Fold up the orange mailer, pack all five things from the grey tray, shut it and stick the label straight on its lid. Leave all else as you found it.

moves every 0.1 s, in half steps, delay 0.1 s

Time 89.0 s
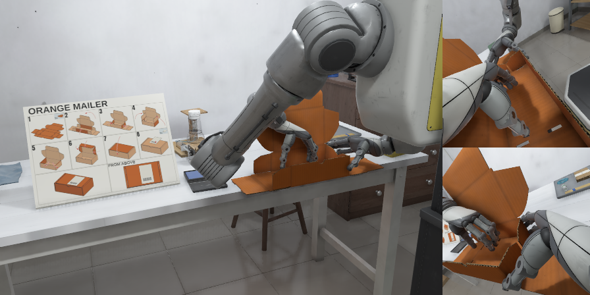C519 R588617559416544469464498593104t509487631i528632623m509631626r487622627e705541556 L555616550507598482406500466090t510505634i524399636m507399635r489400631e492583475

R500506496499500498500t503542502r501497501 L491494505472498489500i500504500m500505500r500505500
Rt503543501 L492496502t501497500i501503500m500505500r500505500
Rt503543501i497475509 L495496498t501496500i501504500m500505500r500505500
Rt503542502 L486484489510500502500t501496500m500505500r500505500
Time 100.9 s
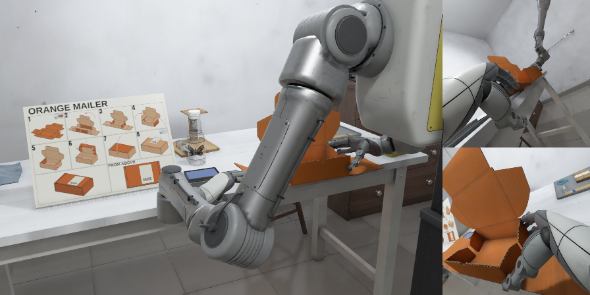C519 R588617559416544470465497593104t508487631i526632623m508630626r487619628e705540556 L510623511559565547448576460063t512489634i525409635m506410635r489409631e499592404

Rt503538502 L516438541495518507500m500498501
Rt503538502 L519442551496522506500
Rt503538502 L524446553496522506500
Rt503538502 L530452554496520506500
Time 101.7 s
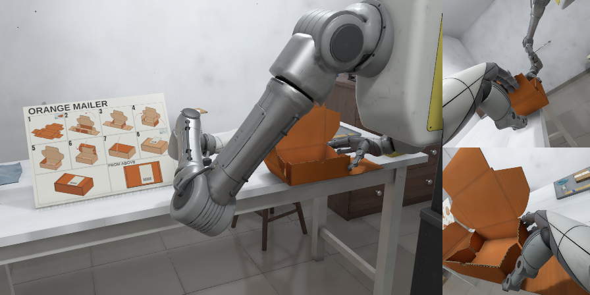C519 R588617559416544470465497594104t508487631i526632624m508630627r487619628e705540556 L522602531562574525431567472064t512489634i525409635m507409636r489409631e484587431

Rt503538502 Lm500499499
Rt503538502r501492503
Rt503538502
Rt503538502
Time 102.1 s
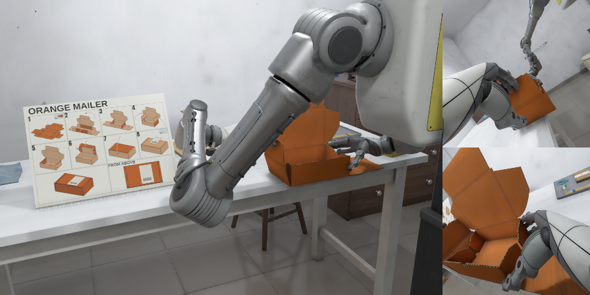C519 R588617559416544470465497593104t508487631i526632624m508630627r487619629e705540556 L524601533562575524430567473064t512489634i525409635m507409635r489409631e484587433

Rt501519503i498490505m498487504r501496501 L513498504
Rt500501500i500500501m500500501r500500499 L536494513499500503500
Rt500499500i500501500m500500499r500501499 L553494520497502508500
Rt500499499i500500499m499500499 L560500521495500512500
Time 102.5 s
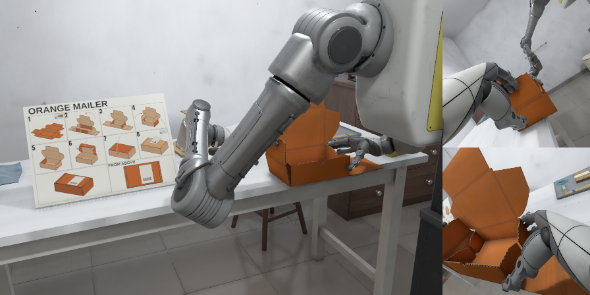C519 R588617559416544470465497594104t508485630i527634623m509632626r487620628e705540556 L529600535561576523429565473064t512489634i525410635m507409635r489409631e485588435

Rm499500499r500502499 L560510521495500516500m500501500
R500500496498500501500i499500499m499500499 L556520519494500519500
L548530516493500521500
Rt499500500i498491504m498492502r502501499 L538540512494498523500
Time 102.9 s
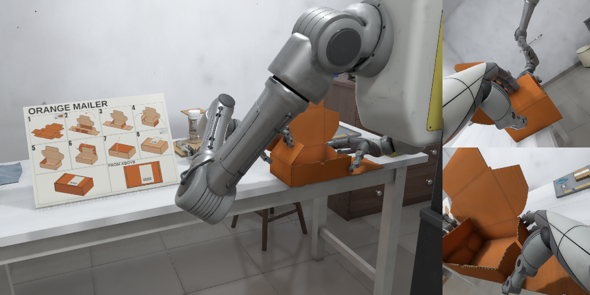C519 R588618558416544469465498594104t508483629i527635621m508634624r487622627e705541556 L541604540552584519422555471063t512489634i525410635m507410635r489409631e487589442

Rt499506501i498488506m499490503 L526536507494498519500m500499501
Rt499514503i499487506m499490503 L513518503m500498501
Rt500524505i499487506m499491503r500499500
Rt499522505i499489505r500501500 Lm500499501
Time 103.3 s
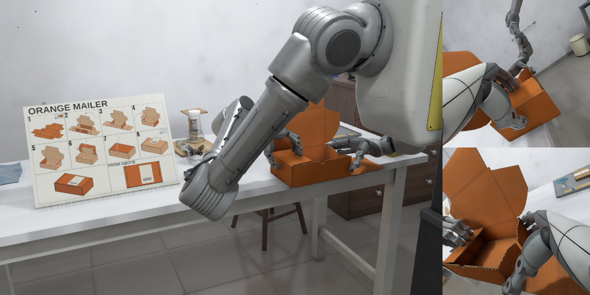C519 R588618559415544469465498594104t508483628i526630624m507629625r489622626e705541556 L545610542543589516417546468064t512489634i525409635m507409635r489409631e488590444

Rt499517504i499491504m500493502
Rt499513503i499492503m500493502 L500502500498500505500t501496500i500504500m500503500r500504500
R499500498t499511503i500493503m499494502r500499500 L501506502495502512500t501493500i500507500m500507500r500507500
Rt498511503i500494503m499494502 L502510504495502516500t502490501i500510500m500511500r500510500
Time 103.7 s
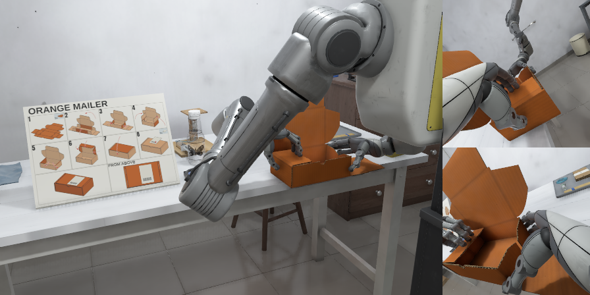C519 R588618558415544469465498594104t508483628i526630623m508630625r489623626e705541556 L545610542541590515416543468061t512487634i525411635m507409635r489411631e487589445

Rt498511503 L502510504493500517500t502489501i500511500m500512500r500510500
Rt498513503 L502508504493500517500t500494499i499503499m500501499r500502500
Rt498514503 L499508503496500518500t500495499i499499500m499497499
Rt498514503 L500510504496500518500t499496499
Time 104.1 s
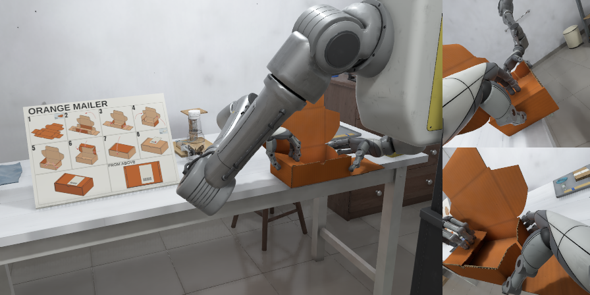C519 R588618558415544469465498594104t508483628i526630623m507630625r489622626e705541556 L544612542529595510411531467047t514480634i525419635m507416635r489419631e486587449

Rt498512503 L500512504493500517500t500494500i500504500m500503500r500502500
Rt498511503 L499514503493500517500t499495500r500504500
Rt498511503i500494503 L497518504495500516500t499496500i500505500
Rt498511503i500495503 L496520502496500518500t499495499i499505500m500503500r500503500
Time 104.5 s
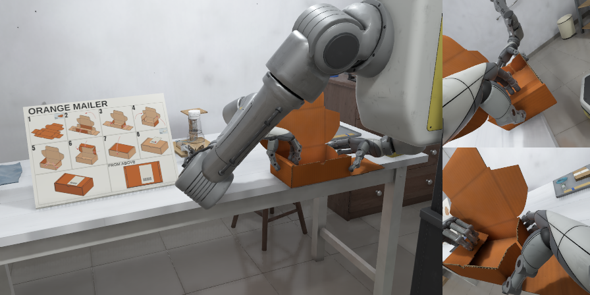C519 R588618558415544469465498594104t508483628i526631623m507630625r489622626e705541556 L544614543519598506408520466043t514477634i525419635m507417635r489420631e485586452

Rt498512503 L498520501494500519500t499495499i499505500m500503500r500503500
Rt498512503 L497518499493500517500t499495499m500503500r500503500
Rt498511503 L496518497495500516500t498495499i500504499r500503500
Rt498510503i500496502m500495502 L498514496496500513500t498495499i500504499m500502499
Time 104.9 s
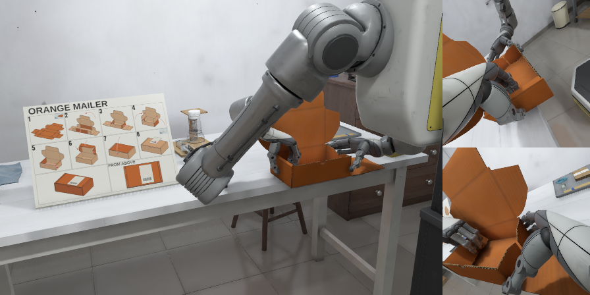C519 R588618558415544469465498594104t508483628i527631623m508630625r489622626e705541556 L542619543505600501406505465034t515473633i524424635m507421635r489425631e485585457

Rt497509503 Lt498495499i500505499m500503499r500502500
Rt497510503 Lt498494499i500504500
Rt497513503m499494502 L499500498t497493499i500504500m500502500
Rt498518504i499493503m499493502 Lt497492498i500505499m500502500r500501500
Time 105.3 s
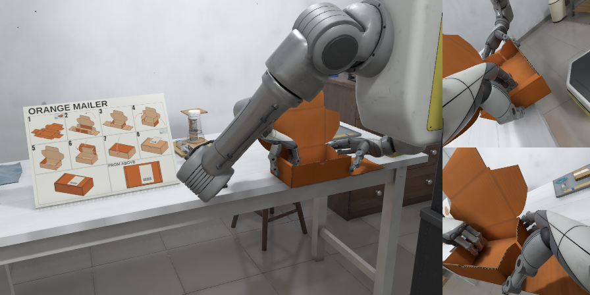C519 R588618559415544469465498594104t508483629i527631623m508630625r489622626e705541556 L542620543500600500406500465028t515470633i525427635m507423634r489427631e485585458

Rt498527505i499489505m499490503 Lt497490498i500506499m500503500r500502500
Rt497523504i499490504 Lt497489498i500506499m500503500r500503500
Rt497520504i500492504m499491503 L499500498t497488497i500506499m500503500
Rt497517503i500493503m499492502 L498500496t497486496i499507498m500504499r500502500
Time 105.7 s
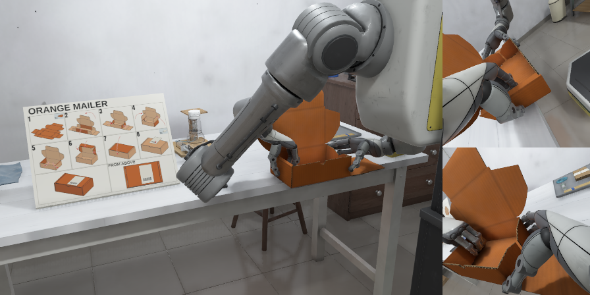C519 R588618558416544469465498594104t508484629i527631623m508630625r489622626e705541556 L542621543500600500406500465023t516468633i525430635m507427634r489429631e485585458

Rt497516503i500494503 L498500496t497486495i499508498r500502500
Rt497514503m499493502 L499498498t497486496i499508498m500503500
Rt497513503i500495502 L499498498t496486496m500502500r500502500
Rt497512503i500496502 L499498498t496485496i499506499m500503500
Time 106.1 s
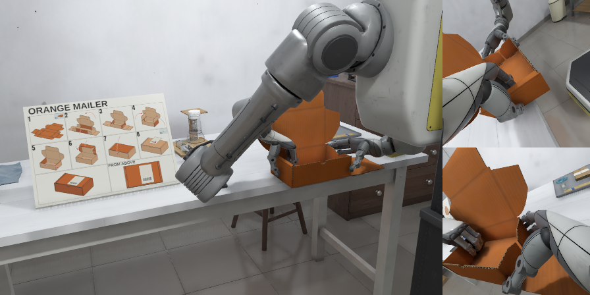C519 R588618559416544469465498594104t508484628i527631623m508630625r489622626e705541556 L541621543500600500406500465014t517463632i525435634m507431634r489432631e485585457

Rt497512503 L498498496t496484494i499507498m500503499r499502500
Rt497513503 L498498496t496484494i499508498m500504499r499502500
Rt497513503m500494502 Lt495484494i499508498r500503500
Rt497513503 L499496498t495484494i499508497m500503500
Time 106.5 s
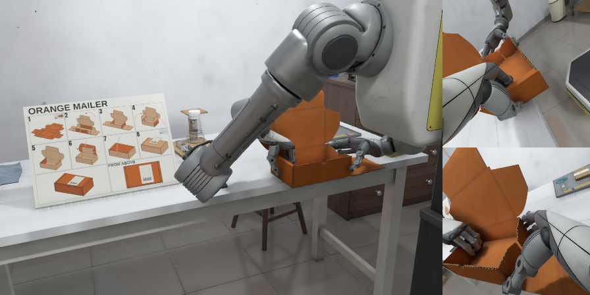C519 R588618559416544469465498594104t508483628i527631623m508630625r489622626e705541556 L540621542500600500406500465007t517459631i524438633m507434633r488434631e484585457

Rt497513503 Lt495482493i499509497m500503500r500502500
Rt497513503 L499498498t495481492i499511496m500504499r500502500
Rt497512503 Lt495480492i499513496r500502500
Rt497512503m499494502 Lt494479491i498513495m499505498r500502500
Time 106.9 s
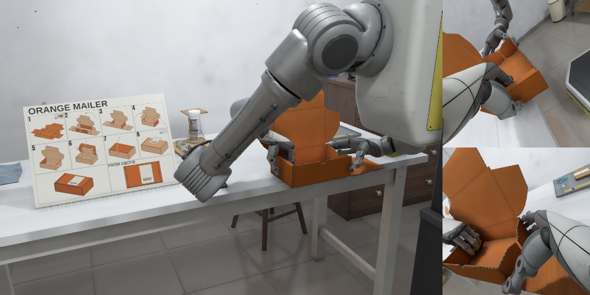C519 R588618558416544469465498594104t508483628i527631623m508630625r489622626e705541556 L540621542500600500406500465004t517458632i525438634m507437633r489437631e484584457

Rt497512503 Lt494477490i498514495r500505498
Rt497513503 Lt494476489i498515494m500506498
Rt497513503 Lt494475489
Rt497513503 Lt494473488i497516494m500506498
Rt497523504i499492504m499491502 L499500498t494472487m499507497
Rt498539505i499484507m499486504 L499504498t494471486i496517493
Rt498548503i499479508m499483504 L499508498t494470485i497518492m500508496
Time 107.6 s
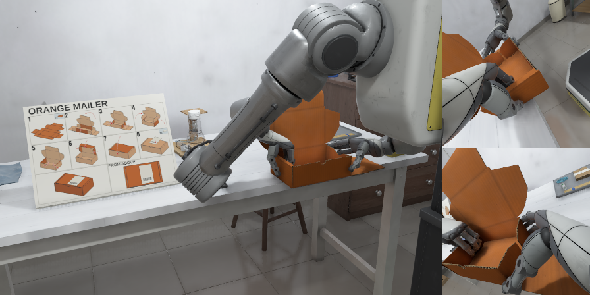C519 R588618558416544469465498594104t508484629i527631623m508630625r489622626e705541556 L540621542500600500406500465004t517458632i525438635m506438633r489438631e484584457

Rt498548503i499479508 L499512498t494469485i497519492
Rt498547502m499482504 L499514498t493468484m500509497
Rt498547502 Lt493467483m499509497r500504499
Rt498547502 Lt493466482i496519491m499509496
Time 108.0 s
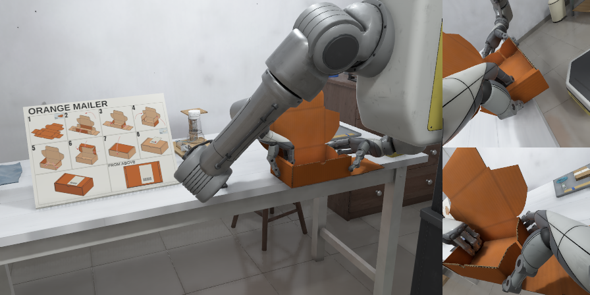C519 R588618558416544469465499593104t508486629i527631623m508630625r489622626e705541556 L540621542500600500406500465003t517458632i525439635m507438633r489438631e484584456

Rt498547502 L499514498t494465482i496520491r500505498
Rt498547502 Lt505462479i496522489
Rt498547502 L499514498t505462479i498523489
Rt497547502 Lt505462479
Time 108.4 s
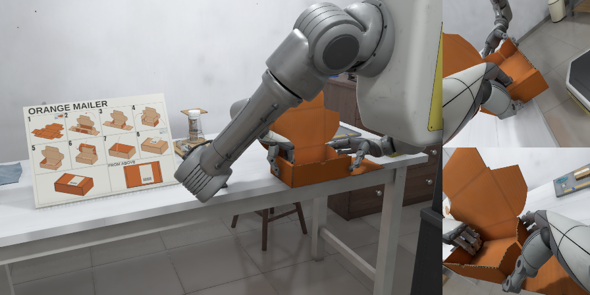C519 R588618558416544469464499593104t508486630i527631623m508630625r489622626e705541556 L540621542500600500406500465003t517458632i524439634m506439633r488439631e484584457

Rt497547502i499479508 Lt505462479i494522490
Rt497547502 Lt505462479
Rt497547501m500482504 Lt505462479
Rt497547501 Lt505462479
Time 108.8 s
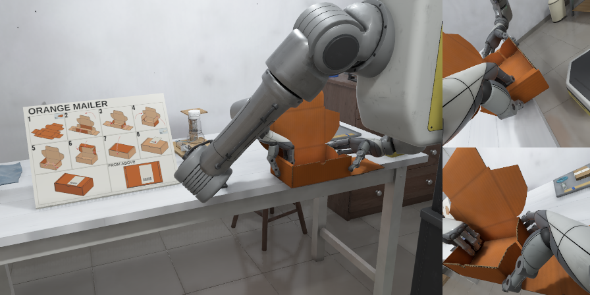C519 R589618558416544468464499593104t508486630i527631623m508630625r489622626e705540556 L540621543500600500406500465003t517458632i528440635m506439633r489439631e484584457

Rt497547501m499481505 Lt502477490i495512495m500505498r500503499
Rt497546501 Lt500498500i499501500m500501500r500501500
Rt497546501 Lt500501500i501500500m500499500r500499500
Rt497546500 Li501499500
Rt497546500 Lt500499499m500499500r500498500
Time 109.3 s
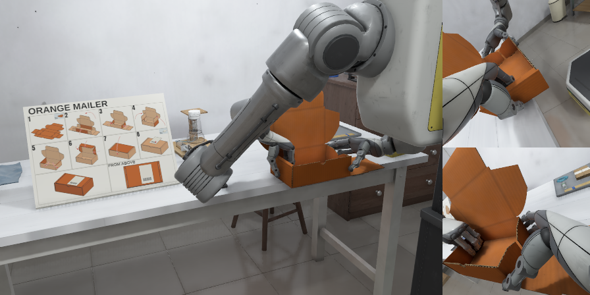C519 R588618558416544468464499593104t508487631i528632623m508631625r489622626e705540556 L540622542500600500406500465007t517461633i528438635m507438633r488438631e485585456

Rt496546500m499479505 L500502496501500502500t500499499i500499500m500498500r500498500
Rt496545500 Lt500503499i501495500m500496500r500495500
Rt496545500 Lt499507500i499490500m500493501r500493500
Rt496545500 Lt499508502i499489501m500494502
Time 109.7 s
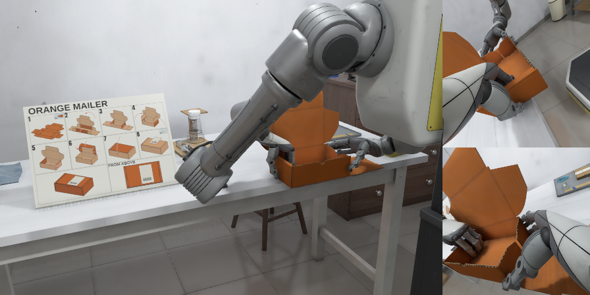C519 R588618558416544468464499593104t509487631i528632623m509631625r489622626e705540556 L540623542500600500406500465011t516463632i528437634m507435633r488434631e485585456

Rt496545500 L499500498t499505502i499490501
Rt496545500 L499494498i497493501
Rt496544500 L499486498i497495501r500499501
Rt496544500 L499476498501498497500i498501500
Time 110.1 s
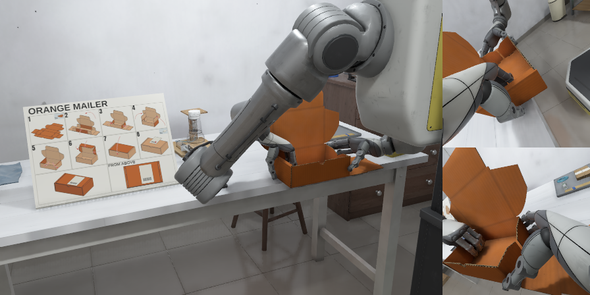C519 R588618558416544468464499593104t509488631i528632622m509632625r489622626e705541556 L540622542500600500406500465026t515470634i525425635m507429635r488430631e484585456

Rt496544500m499478505 L499472498i501504500
Rt496544500 L501476497501500497500
Rt496544500
Rt496544500 Li500501500
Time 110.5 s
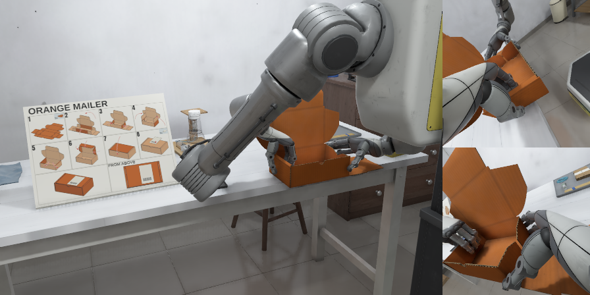C519 R588618558416544469465499593104t509488631i528632622m509632625r489622626e705541556 L540617542501600501407502464024t515470634i525429635m507429635r488429632e483583456

Rt496544500m498477505
Rt496543500
Rt497524503i499488506m499488504 L499498498t500497500i500502500m500503500r500504500
Rt500502501i500499501m500499501 Lt501495500i500504500m500505500r500506500
Rt500499500i500500499m500500499r500501500 L498498501i500505500m499500500r500506500
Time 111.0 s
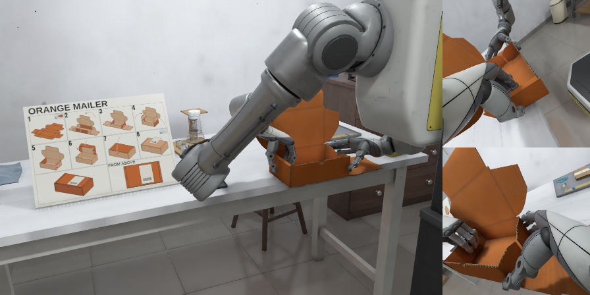C519 R588618558416544469465499594104t509487631i528633622m509632625r489622626e705541556 L540617542502600500407502464023t515469634i525429635m507430635r488430632e483583456

Rt500500499i500500499m500500499r500501499 Lt501496500i500505500m500499500r500501499
Rt500501499i500501499m500501499r500502499 L497498499499500503500t501496500i500501500
Rm500501499r500502499 L497496499t500498500i500499500
Rr500501499 Lt500495498i499505498m500503499r500501500
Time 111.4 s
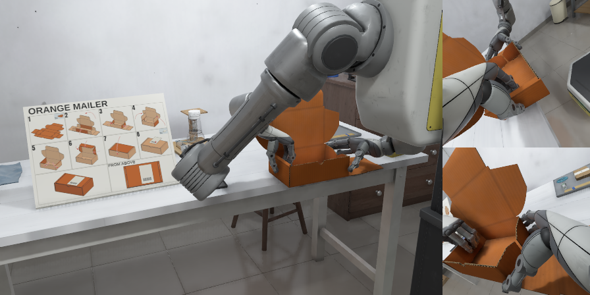C519 R588618558416544469465498594104t508485629i528635621m509634624r489624625e705541556 L539617543501600500407501464016t516463634i525432636m507430636r488432631e483583457

Lt501488496i498511497m500505499r500502499
Rt500496498i497495502m497492503r500501499 L497498499t501482494i498514496m500506498r500503499
Rt499498499i497494503m497495501 L498496501501502502500t501484494
Rt500505502i498493504m499496501 Lt500486495i499510497m500503499
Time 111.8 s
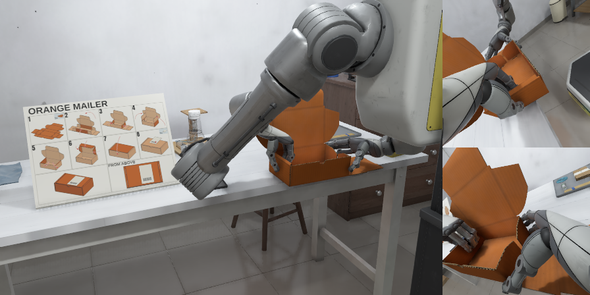C519 R588618559416544469465498594104t508482628i526633621m507632624r488625624e705541556 L539617543500600500407500464005t517458633i524437635m507435634r488434630e483583458

Rt500514504i500494503 Lt500487495
Rt499522505i500492504m501496501 Lt500487495m500503499
Rt499521505m501495502 Lt500486495i499510496
Rt498516504 Lt500485494
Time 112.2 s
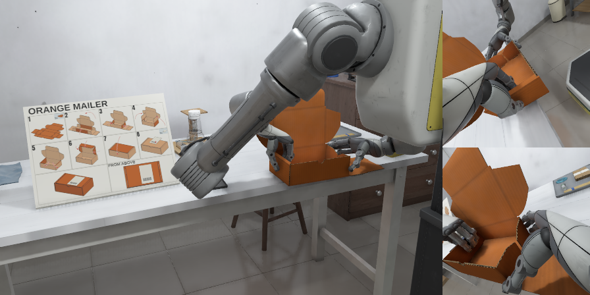C519 R588618558415544469465498594104t508485629i526632622m507631624r488625624e705541556 L539616543500600500406500465005t517458633i525438635m507436634r488435630e483583458

Rt498512503i500493504 L501502497t500485494
Rt497511502i500494503 L501510497t500485494
Rt497512502m500496501 L501516497t500485495
Rt497512502 L502516499t499485495
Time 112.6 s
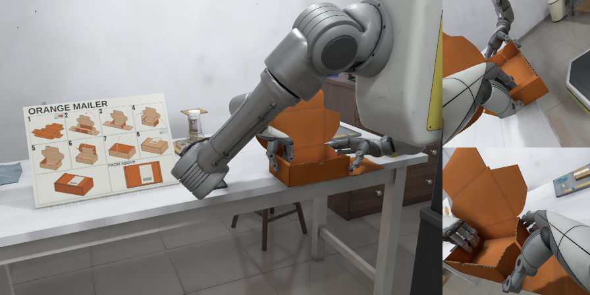C519 R588618558416544469465498594104t508485629i526632622m508631624r488625624e705541556 L539618543500600500406500465005t517458633i525438635m507437634r488435630e483583458

Rt497510502i500495502 L501522497t499485495
Rt496510502 L501528497t499485494i498509497
Rt496510502 L501528497t499484494
Rt496512503 Lt499485494
